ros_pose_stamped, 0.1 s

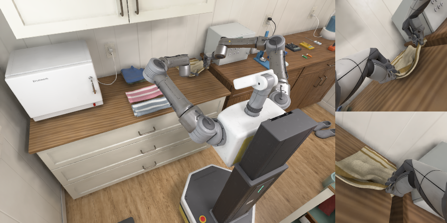R 762 -238 518, 14 -1 -99, 99 -8 14, 0, tips 16 38 136, 26 54 136, 6 55 136, -11 51 131. L 744 -51 519, 39 -23 -89, -77 44 -45, 0, tips 17 -44 135, 26 -58 137, 7 -57 137, -11 -52 132. Base. Camera -358 633 1375, 63 -31 -71, -42 -91 3
right_pose: {position: {x: 0.7618, y: -0.2380, z: 0.5183}, orientation: {x: 0.734, y: 0.676, z: 0.047, w: 0.051}}
right_gripper: {position: 0.0000}
right_thumb: {thumb_x: 0.0164, thumb_y: 0.0384, thumb_z: 0.1355}
right_index: {index_x: 0.0257, index_y: 0.0535, index_z: 0.1355}
right_middle: {middle_x: 0.0061, middle_y: 0.0547, middle_z: 0.1358}
right_ring: {ring_x: -0.0113, ring_y: 0.0509, ring_z: 0.1314}
left_pose: {position: {x: 0.7444, y: -0.0512, z: 0.5185}, orientation: {x: -0.488, y: 0.841, z: -0.202, w: 0.117}}
left_gripper: {position: 0.0000}
left_thumb: {thumb_x: 0.0174, thumb_y: -0.0438, thumb_z: 0.1349}
left_index: {index_x: 0.0263, index_y: -0.0577, index_z: 0.1365}
left_middle: {middle_x: 0.0070, middle_y: -0.0570, middle_z: 0.1369}
left_ring: {ring_x: -0.0112, ring_y: -0.0517, ring_z: 0.1317}
base: {forward: 0.0000, left: 0.0000, turn_left: 0.000}

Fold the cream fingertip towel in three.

right_pose: {position: {x: 0.7572, y: -0.2339, z: 0.5357}, orientation: {x: 0.733, y: 0.675, z: 0.056, w: 0.061}}
right_thumb: {thumb_x: 0.0191, thumb_y: 0.0586, thumb_z: 0.1288}
right_index: {index_x: 0.0227, index_y: 0.0436, index_z: 0.1315}
right_middle: {middle_x: 0.0059, middle_y: 0.0496, middle_z: 0.1335}
left_pose: {position: {x: 0.7417, y: -0.0448, z: 0.5358}, orientation: {x: -0.490, y: 0.840, z: -0.202, w: 0.117}}
left_gripper: {position: 0.0002}
left_thumb: {thumb_x: 0.0193, thumb_y: -0.0607, thumb_z: 0.1290}
left_index: {index_x: 0.0235, index_y: -0.0470, index_z: 0.1325}
left_middle: {middle_x: 0.0063, middle_y: -0.0489, middle_z: 0.1329}
left_ring: {ring_x: -0.0113, ring_y: -0.0516, ring_z: 0.1317}
base: {forward: 0.0000, left: 0.0001, turn_left: 0.000}
